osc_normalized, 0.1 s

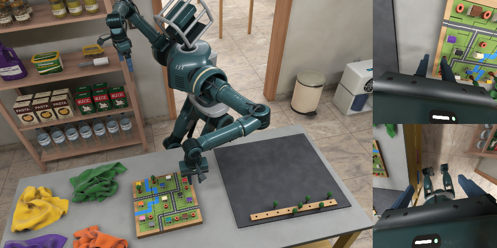R 350 -42 405, 0 0 -100, 0 -100 0, 110. L 332 514 101, 0 0 -100, 93 -37 0, 30. Base. Camera 654 1128 1090, -33 -65 -69, -86 51 -8

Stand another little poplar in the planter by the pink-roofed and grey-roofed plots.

[0.000, 0.000, 0.000, 0.000, 0.000, 0.000, -1.00, -0.102, 0.104, 0.000, 0.000, 0.000, 0.000, 0.46, 0.000, 0.000, 0.000]
